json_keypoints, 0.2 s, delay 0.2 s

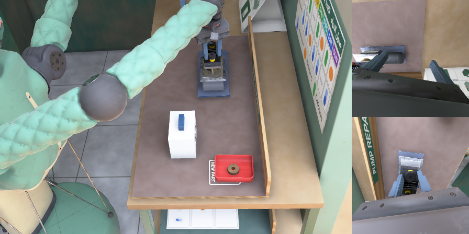R 684 387 191, 0 0 -100, -81 -58 0, 37. L 533 619 238, 0 0 -100, 0 100 0, 110. Camera 1005 -724 1125, -27 62 -73, 95 31 -9
{"right": {"points": [684.1, 387.6, 311.2, 707.4, 403.7, 191.2, 661.1, 370.8, 191.2]}, "left": {"points": [533.5, 618.8, 357.9, 533.2, 683.7, 237.8, 533.4, 553.7, 238.0]}}

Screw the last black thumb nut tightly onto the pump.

{"right": {"points": [683.4, 387.3, 310.8, 684.4, 415.3, 190.7, 682.7, 358.6, 190.9]}, "left": {"points": [534.0, 619.3, 357.4, 533.6, 684.0, 237.2, 533.8, 554.0, 237.5]}}
